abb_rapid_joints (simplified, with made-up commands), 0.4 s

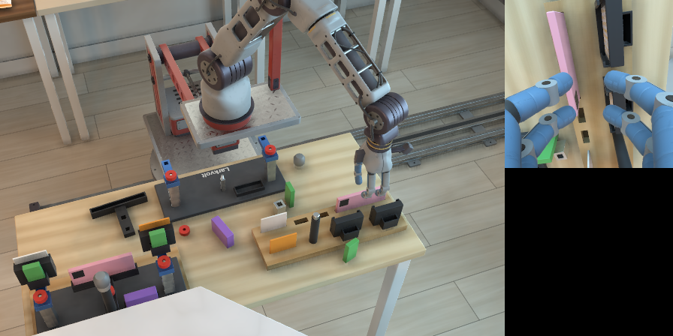R joints -22 28 95 -1 58 30, 847 210 142, 0 -1 -100, 99 -14 0, 28, tips 18 -22 146, 18 22 147, -18 22 147, -18 -21 147. Torso joints 272. Base. Camera 1684 -419 1311, -63 23 -74, 35 94 0
MoveAbsJ [-21.8,27.7,94.6,-0.6,58.1,30.3], v10, fine, tool0;
g_MoveTo 27.9;
Set_thumb [18.2,-21.8,146.3];
Set_index [18.4,22.1,146.9];
Set_middle [-18.4,21.6,146.7];
Set_ring [-18.4,-21.3,146.8];
Set_torso [272.3];
Set_base [0.0,0.0,0.0];

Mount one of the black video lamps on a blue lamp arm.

MoveAbsJ [-23.3,33.9,85.1,-0.6,61.2,26.4], v150, fine, tool0;
g_MoveTo 28.2;
Set_thumb [18.2,-21.8,146.4];
Set_index [18.4,22.0,147.0];
Set_middle [-18.4,22.5,146.7];
Set_ring [-18.4,-21.2,146.9];
Set_base [0.1,0.0,0.0];
